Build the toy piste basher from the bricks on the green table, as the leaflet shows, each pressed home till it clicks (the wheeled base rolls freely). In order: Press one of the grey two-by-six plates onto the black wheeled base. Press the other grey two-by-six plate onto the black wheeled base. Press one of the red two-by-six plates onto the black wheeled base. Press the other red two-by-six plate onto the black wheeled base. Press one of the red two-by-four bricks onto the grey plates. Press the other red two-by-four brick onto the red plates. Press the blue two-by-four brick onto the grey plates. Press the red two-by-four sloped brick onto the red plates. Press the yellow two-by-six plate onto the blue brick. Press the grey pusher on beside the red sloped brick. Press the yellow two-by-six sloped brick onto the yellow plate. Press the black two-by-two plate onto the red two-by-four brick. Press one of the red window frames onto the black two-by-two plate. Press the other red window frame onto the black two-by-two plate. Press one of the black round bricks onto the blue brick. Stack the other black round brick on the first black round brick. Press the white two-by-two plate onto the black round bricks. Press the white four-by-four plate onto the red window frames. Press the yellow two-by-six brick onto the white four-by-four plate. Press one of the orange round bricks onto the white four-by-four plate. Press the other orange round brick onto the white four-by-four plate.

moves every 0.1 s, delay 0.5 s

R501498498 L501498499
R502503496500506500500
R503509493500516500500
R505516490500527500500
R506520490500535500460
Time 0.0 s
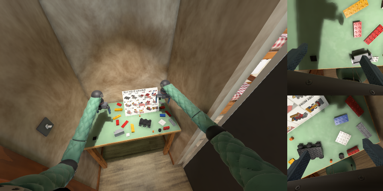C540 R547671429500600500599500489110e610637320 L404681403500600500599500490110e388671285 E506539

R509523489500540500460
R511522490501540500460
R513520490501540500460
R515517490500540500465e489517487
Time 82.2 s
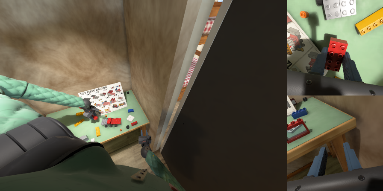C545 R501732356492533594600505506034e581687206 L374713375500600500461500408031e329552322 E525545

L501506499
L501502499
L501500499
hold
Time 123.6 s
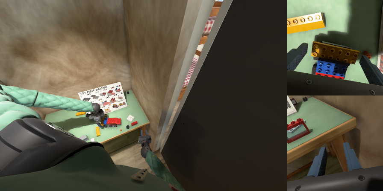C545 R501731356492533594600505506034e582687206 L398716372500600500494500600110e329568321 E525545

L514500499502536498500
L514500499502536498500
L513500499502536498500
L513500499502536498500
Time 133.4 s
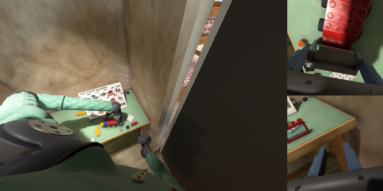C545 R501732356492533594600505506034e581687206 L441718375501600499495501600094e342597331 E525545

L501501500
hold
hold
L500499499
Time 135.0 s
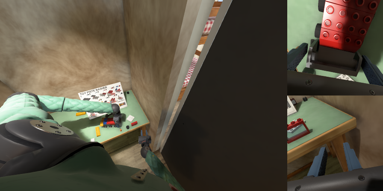C545 R501732356492533594600505506034e581687206 L438722374501600500495501600109e342597331 E525545

L490494498498528502500
L488500498498535502500
L488500498497536503500
L487500498497536503500
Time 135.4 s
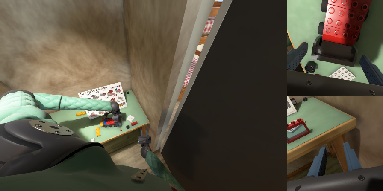C545 R501732356492533594600505506034e581687206 L438713374501600500496500600109e340592330 E525545

L487500498497536503500e501495504
L487499498498536502500
L488499498498536502500
L487500498497536503500
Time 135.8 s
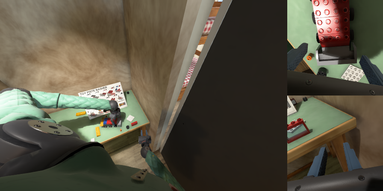C545 R501732356492533594600505506034e581687206 L433712374497600497540504592109e339589330 E525545

L487500499497536503500
L487500499498536503500
L489500498498533502500
L493499499499521502500
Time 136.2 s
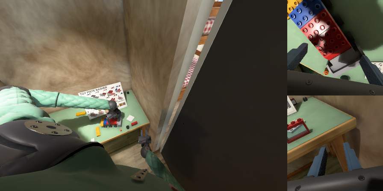C545 R501732356492533594600505506034e581687206 L428712374492600497580509559109e339586331 E525545

hold
L500498499500501500500
hold
hold
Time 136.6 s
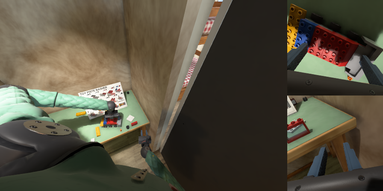C545 R501732356492533594600505506034e581687206 L423713374486599499598514512109e338585331 E525545

L500502499
L499506500500500501500
L499509500500500502500
L500511499500500503500
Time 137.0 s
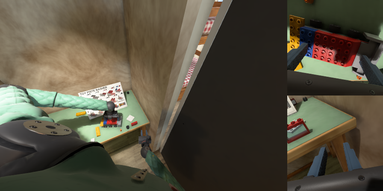C545 R501732356492533594600505506034e581687206 L422713374486599499599514505109e338584330 E525545

L501515499500500504500
L500519499500500506500
L497519498
L495518498
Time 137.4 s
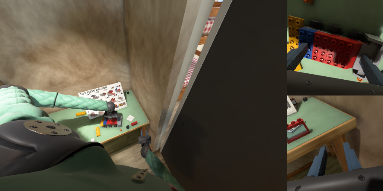C545 R501732356492533594600505506034e581687206 L422715374485599499599515505109e338585331 E525545

L494510498499500500500
L495502498500500498500
L496500498500500499500
hold
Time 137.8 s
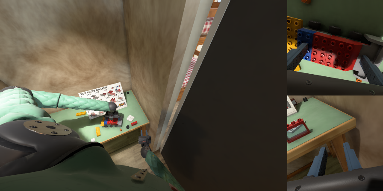C545 R500732357492533594600505506034e580688209 L422716376483598500598517504110e339589334 E525545

hold
L502500499501500500500
hold
hold
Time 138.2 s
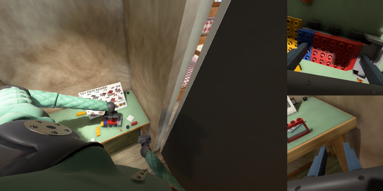C545 R500732357492533594600505506034e580688208 L421716375486599499599514504110e338586331 E525545

hold
L500491498
L499480498
L497469496500502500500
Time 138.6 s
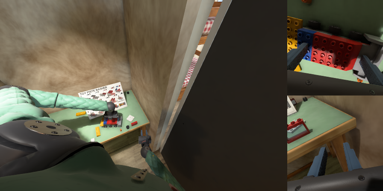C545 R501732356492533594600505506034e581687207 L422716374486599499599514504110e338586331 E525545

L491465492499506499500
L482475485498518497500
L473489479497529496500
L467501474496535496500
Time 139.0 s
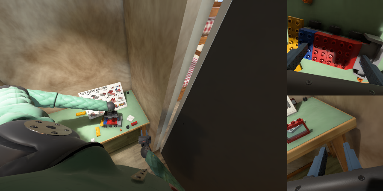C545 R501732356492533594600505506034e581687206 L422714374486599499599514504109e338586330 E525545

L463506472497537496500
L463510472497537495500
L463513472498537495500
L468517475499535496500
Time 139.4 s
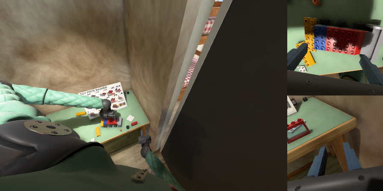C545 R501732356492533594600505506034e581687206 L414703369489599500598511481109e331571325 E525545

L473520479499532496500
L481523485499523497500
L487524490500515498500
L495516494
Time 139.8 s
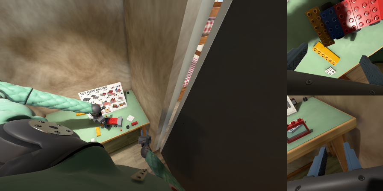C545 R501732356492533594600505506034e581687207 L401707359495600500578504438109e328561320 E525545

L499505496500502500500
L500498499
hold
L501501499
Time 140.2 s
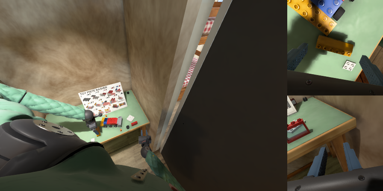C545 R501732356492533594600505506034e581687207 L391716352500600500548500412109e327557318 E525545

L502512499
L502523500
L502523500500501500500
L501514500
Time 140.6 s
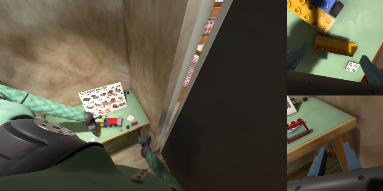C545 R501732356492533594600505506034e582687206 L390719351500600500544500410109e327559318 E525545

L501506499
L500501498501500501460
L500499498501500501460
L501498498500500500460
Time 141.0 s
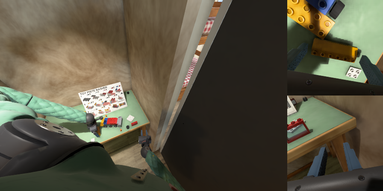C545 R501732356492533594600505506034e581687207 L390726352500600499544499410109e328564320 E525545

hold
hold
L500499499
L500499499501500500460
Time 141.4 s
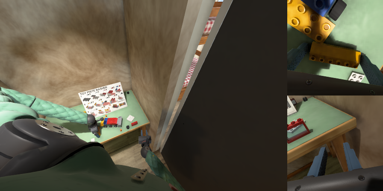C545 R501732356492533594600505506034e581687206 L391729351500600500543500410109e329568320 E525545

L500499499500500500490
L500499499500500500490
L501499499500500500490
hold
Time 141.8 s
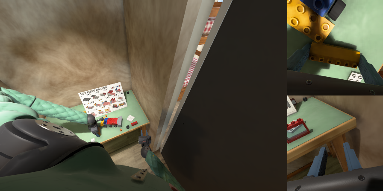C545 R501732356492533594600505506034e581687207 L391729351500600500543500410095e329568320 E525545

hold
L501496499
L501481500501497500500
L501466501501492500500
L502465502500479500500
